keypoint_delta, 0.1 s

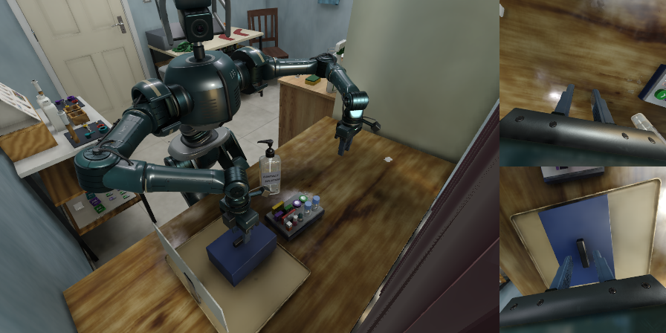R -57 632 442, -1 100 0, 69 1 -73, 38. L 341 610 801, 0 100 2, -73 1 -69, 33. Base. Camera 744, -3 65 76, 100 5 0

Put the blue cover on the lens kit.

R500517500500500500500500500 L500500500 B500500500
